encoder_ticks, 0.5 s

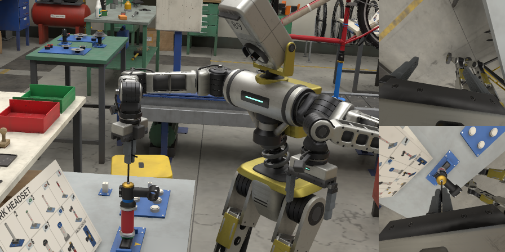R joints 87 36 -79 94 88 -100 -46, 470 -157 1018, 0 -1 -100, -98 -22 1, 5. L joints 136 94 -124 126 -85 102 -146, 299 380 1032, 0 0 -100, 0 -100 0, 110. Torso joints 437. Base. Camera 1401 1160 1662, -63 -71 -31, -76 65 5
3037,2463,1148,3119,3049,912,1530,5,3599,3119,641,3487,1082,3207,385,110,437,0,0,2048

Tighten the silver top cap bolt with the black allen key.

3029,2465,1155,3120,3043,911,1733,3,3599,3118,641,3487,1082,3207,386,110,437,0,0,2048
